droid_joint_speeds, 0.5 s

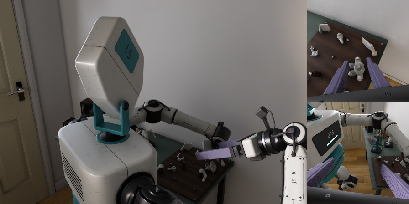R joints 67 58 -30 104 -37 96 -34, 335 -161 1072, -28 83 -48, 96 22 -18, 128. L joints 95 -2 -108 59 -109 91 114, 617 82 798, 36 45 -82, 78 -62 0, 48. Torso joints 226. Camera -231 -671 1533, 52 77 -37, 83 -56 -1

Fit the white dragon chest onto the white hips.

[0.00, 0.00, 0.00, 0.00, 0.00, 0.00, 0.00, 0.00, -0.05, -0.02, -0.02, -0.04, -0.02, -0.03, 0.01, 0.94, 0.000]
